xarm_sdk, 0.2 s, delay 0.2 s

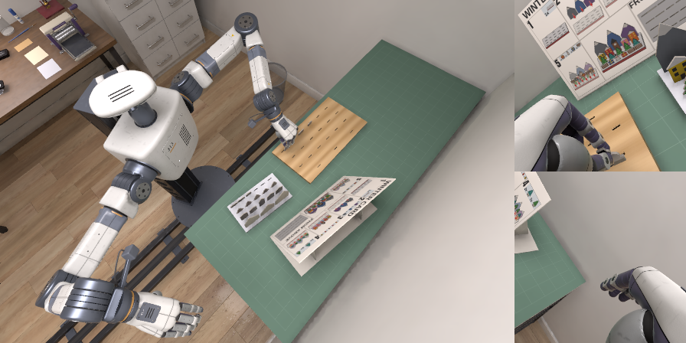R 401 -478 1165, 0 0 -100, 100 0 0, 96, tips 15 -12 123, 21 106 124, 4 106 125, -13 107 122, -28 104 102. L 501 181 902, 10 -6 -99, -91 40 -12, 0, tips 15 -41 125, 16 -54 126, 6 -45 64, -10 -42 57, -22 -41 52. Base. Camera 629 -346 1877, -19 35 -92, 94 32 -8
right.set_servo_cartesian([401.4, -478.0, 1164.5, -180.0, 0.1, 90.0])
right.set_gripper_position(850)
right.move_thumb(14.9, -11.9, 123.1)
right.move_index(21.1, 105.6, 124.2)
right.move_middle(3.9, 106.2, 125.3)
right.move_ring(-12.6, 106.7, 121.6)
right.move_little(-28.1, 104.4, 102.2)
left.set_servo_cartesian([501.4, 181.3, 902.3, -173.4, -0.6, -114.0])
left.set_gripper_position(0)
left.move_thumb(14.8, -40.6, 124.7)
left.move_index(16.3, -54.0, 125.6)
left.move_middle(6.3, -45.0, 63.5)
left.move_ring(-9.7, -42.3, 56.9)
left.move_little(-21.6, -40.9, 51.7)
base.move(0.0, 0.0, 0.0)

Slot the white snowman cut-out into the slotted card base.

right.set_servo_cartesian([401.6, -478.2, 1164.3, -180.0, 0.0, 90.0])
left.set_servo_cartesian([464.3, 83.4, 902.4, -172.6, -0.9, -115.6])
left.move_thumb(15.2, -48.5, 121.5)
left.move_index(17.6, -45.5, 122.7)
left.move_middle(6.2, -45.1, 63.5)
left.move_ring(-9.8, -42.5, 56.6)
left.move_little(-21.3, -40.9, 51.6)
base.move(-0.1, -0.1, 0.0)
